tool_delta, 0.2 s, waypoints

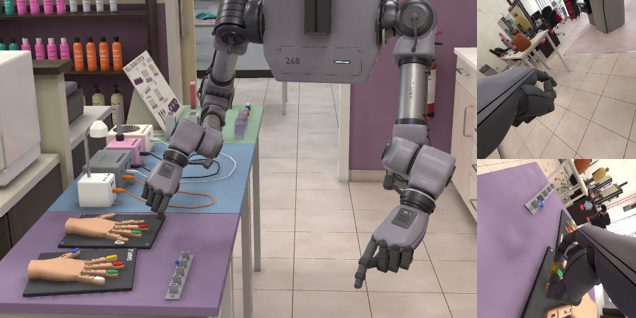R -220 682 1704, -35 94 4, -18 -2 -98, 11, tips 15 28 109, 22 62 110, 5 44 67, -12 41 60, -27 39 54. L 250 614 1210, -13 99 -1, 65 9 76, 0, tips 27 -83 88, 26 -110 121, 5 -41 64, -11 -37 59, -27 -37 55. Base. Camera 739, -1 30 95, 100 2 0

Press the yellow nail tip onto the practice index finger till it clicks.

R503499500500500500489t501503499i500497499m500500500r500500500l500500500 L498502499500500500500t500500500i500499500m500501500r500500500l500500500 B494532469
